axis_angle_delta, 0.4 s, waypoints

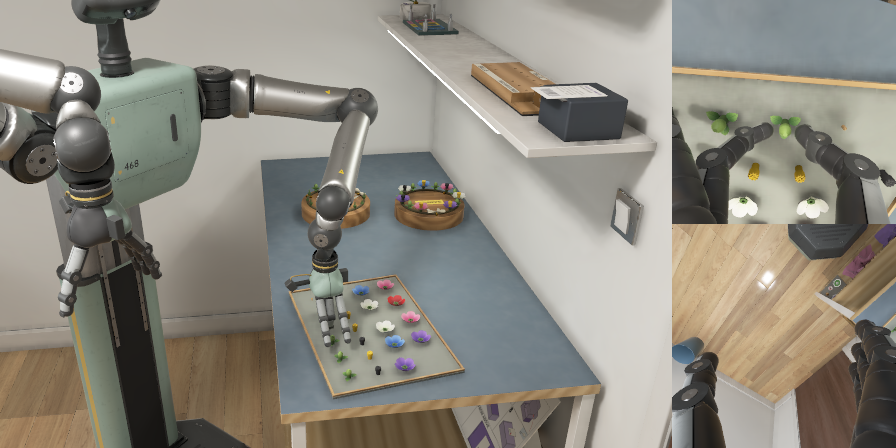R 421 -326 393, 0 0 -100, 0 100 0, 126, tips 0 -75 145, 23 74 147, 0 74 147, -23 74 147. L 427 214 30, -1 0 -100, -80 60 1, 20, tips 0 20 145, 23 -101 131, 0 -18 146, -23 -103 129. Base. Camera 1249 -820 944, -54 71 -45, 80 60 -1

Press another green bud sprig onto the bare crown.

right position: 0.0 0.0 0.0; rotation: -0.25 -0.91 0.32 0.1
left position: 0.0 -0.1 -0.1; rotation: 0.24 -0.43 0.87 0.1; gripper: 1.4; thumb: 0.0 -0.4 0.0; index: 0.0 -0.2 -0.2; middle: 0.0 0.4 0.0; ring: 0.0 0.0 0.0
base: 0.0 0.0 -0.1
